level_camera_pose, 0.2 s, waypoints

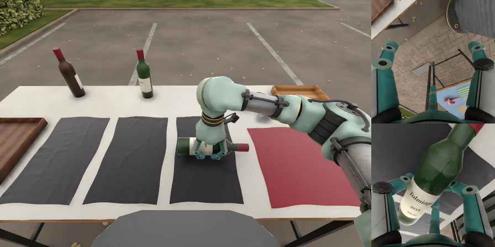R 74 486 349, 0 100 0, -2 0 -100, 50, tips 0 -49 146, 18 18 143, -17 17 143. L -502 188 -45, 0 100 0, 100 0 0, 142, tips 0 82 147, 71 -41 147, -71 -41 147. Base. Head 0 45. Camera 1360, 0 71 70, 100 0 0
R519621337500600500498500400050t500500500i500500500m500500500 L374547239500600500600500500142t500500500i500500500m500500500 B500500500 E500500

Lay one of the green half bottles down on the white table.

R519621337501600500499500400035t500530492i492476491m505482494
